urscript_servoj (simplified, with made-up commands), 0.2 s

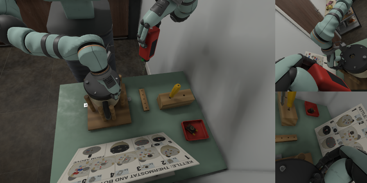R joints 64 2 -53 66 73 -98 62, 462 114 220, -28 -15 -95, 79 52 -31, 21, tips 13 22 104, 18 55 105, 3 55 105. L joints 38 50 1 116 127 -128 38, 414 251 421, -2 1 -100, -58 82 2, 36, tips 11 -12 104, 19 -60 105, 4 -60 105. Torso joints 381. Base. Camera 740 130 693, -47 17 -87, 19 98 8
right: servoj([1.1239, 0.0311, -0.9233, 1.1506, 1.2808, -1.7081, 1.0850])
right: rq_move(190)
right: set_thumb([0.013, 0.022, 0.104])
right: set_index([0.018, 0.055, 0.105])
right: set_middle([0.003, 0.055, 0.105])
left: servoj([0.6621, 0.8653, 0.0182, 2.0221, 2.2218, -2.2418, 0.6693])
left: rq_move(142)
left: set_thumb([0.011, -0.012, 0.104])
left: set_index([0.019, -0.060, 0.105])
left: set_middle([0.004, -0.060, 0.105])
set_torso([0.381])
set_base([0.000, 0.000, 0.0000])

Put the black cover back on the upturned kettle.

right: servoj([1.1260, 0.0323, -0.9203, 1.1436, 1.2834, -1.7072, 1.0779])
right: rq_move(236)
right: set_thumb([0.014, 0.038, 0.099])
right: set_index([0.017, 0.045, 0.102])
right: set_middle([0.003, 0.050, 0.103])
left: servoj([0.6656, 0.8676, 0.0160, 2.0229, 2.2237, -2.2416, 0.6726])
left: rq_move(190)
left: set_thumb([0.015, -0.047, 0.093])
left: set_index([0.017, -0.038, 0.097])
left: set_middle([0.004, -0.049, 0.101])
set_base([0.000, 0.000, 0.0003])
